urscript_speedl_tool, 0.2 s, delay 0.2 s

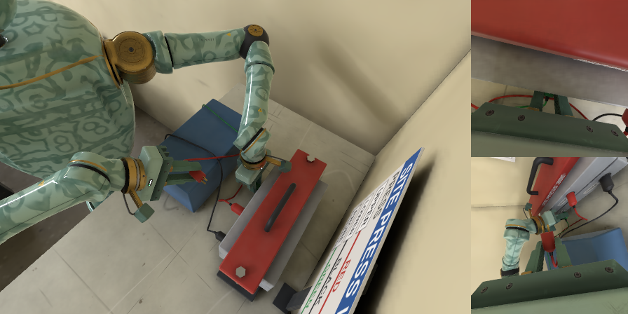R -79 513 291, 78 51 36, -37 84 -40, 22. L 82 692 351, 12 99 -8, -57 1 -82, 19. Base. Camera 742, 3 84 54, 100 -3 0

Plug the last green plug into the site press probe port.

speedl(in_tool([0.000, 0.000, 0.000, 0.00, 0.00, 0.00]), a=5) # right
rq_move(254) # right
speedl(in_tool([0.000, 0.000, 0.000, 0.00, -0.01, 0.00]), a=5) # left
rq_move(254) # left
set_base([0.000, 0.000, 0.00])
